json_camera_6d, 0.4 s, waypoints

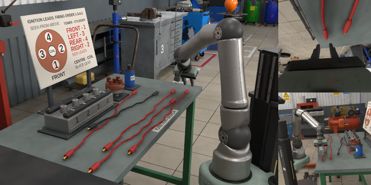R 261 -50 1619, 27 57 78, -88 -19 44, 31. Base. Camera 1397, 0 -94 -35
{"arm": {"position": [0.261, -0.050, 1.619], "rotation": [-0.396, 0.802, -0.447, -0.877, -0.185, 0.444], "gripper": 0.031}, "base": [0.000, 0.000, 0.000]}

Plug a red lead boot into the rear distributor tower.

{"arm": {"position": [0.250, -0.034, 1.621], "rotation": [-0.329, 0.842, -0.428, -0.904, -0.149, 0.401], "gripper": 0.031}, "base": [0.000, 0.000, 0.000]}
